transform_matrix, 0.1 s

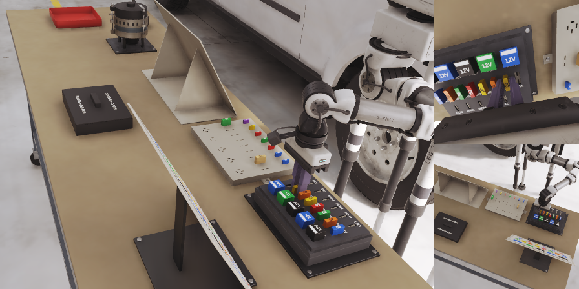R 623 198 48, 0 0 -100, 0 -100 0, 14. Base. Camera 1222 896 687, -40 -75 -52, -90 42 9
matrix: 1.000 -0.004 -0.003 0.623 -0.004 -1.000 0.002 0.198 -0.003 -0.002 -1.000 0.048; gripper: 0.014
base: 0.000 0.000 0.000

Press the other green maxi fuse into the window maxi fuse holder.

matrix: 1.000 -0.005 -0.003 0.623 -0.005 -1.000 0.001 0.197 -0.003 -0.001 -1.000 0.054; gripper: 0.023
